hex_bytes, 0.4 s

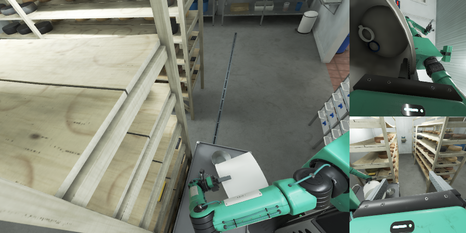R 813 526 615, -90 19 39, 37 -16 92, 110. L 164 1017 327, 95 -25 16, -25 -97 -6, 3. Camera 2190, -11 78 62, 99 14 0

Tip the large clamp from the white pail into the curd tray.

80080080080080080000080081876E7628137F9FFF
